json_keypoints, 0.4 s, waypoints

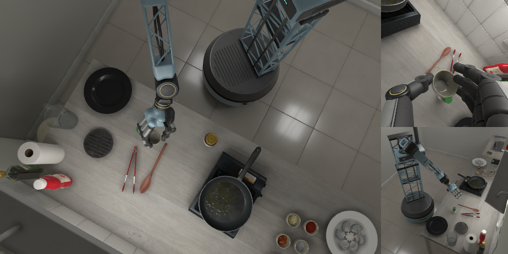R 788 381 222, 46 47 -75, 89 -23 39, 45, tips 0 -37 176, 30 28 177, 0 31 178, -30 35 178. Camera 699 523 1260, -6 -12 -99, -92 40 1
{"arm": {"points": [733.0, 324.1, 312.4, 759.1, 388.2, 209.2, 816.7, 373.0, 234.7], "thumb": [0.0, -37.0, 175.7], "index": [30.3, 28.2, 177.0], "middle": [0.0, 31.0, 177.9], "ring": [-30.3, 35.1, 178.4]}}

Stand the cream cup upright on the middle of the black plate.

{"arm": {"points": [765.4, 200.1, 272.4, 827.0, 258.4, 183.9, 862.2, 228.2, 202.6], "thumb": [0.0, -30.2, 174.5], "index": [30.3, 28.9, 176.9], "middle": [0.0, 27.4, 176.9], "ring": [-30.3, 26.5, 176.6]}}
